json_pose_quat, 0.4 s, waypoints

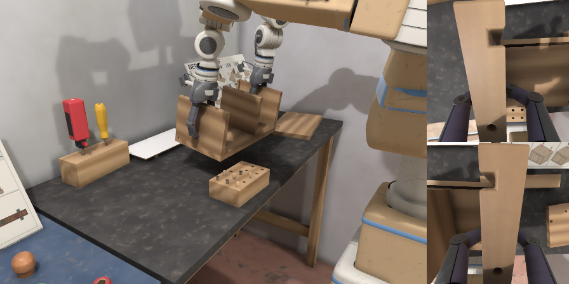R 513 -134 139, 16 0 -99, 0 -100 0, 8, tips 0 -13 144, 0 12 145. L 511 149 137, 15 0 -99, 0 -100 0, 8, tips 0 11 145, 0 -14 145. Base. Camera -27 788 430, 57 -74 -36, -79 -61 0
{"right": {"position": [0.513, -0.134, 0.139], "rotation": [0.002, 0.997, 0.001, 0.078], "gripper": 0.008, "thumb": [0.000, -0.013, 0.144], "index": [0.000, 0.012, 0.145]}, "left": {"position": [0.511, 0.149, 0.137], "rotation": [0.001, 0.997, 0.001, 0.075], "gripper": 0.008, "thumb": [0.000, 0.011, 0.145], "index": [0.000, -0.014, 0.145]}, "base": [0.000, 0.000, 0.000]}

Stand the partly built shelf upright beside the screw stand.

{"right": {"position": [0.512, -0.134, 0.141], "rotation": [0.001, 0.997, 0.001, 0.079], "gripper": 0.000, "thumb": [0.000, 0.023, 0.119], "index": [0.000, -0.038, 0.101]}, "left": {"position": [0.510, 0.149, 0.139], "gripper": 0.000, "thumb": [0.000, -0.026, 0.118], "index": [0.000, 0.035, 0.103]}, "base": [0.003, 0.008, 0.008]}
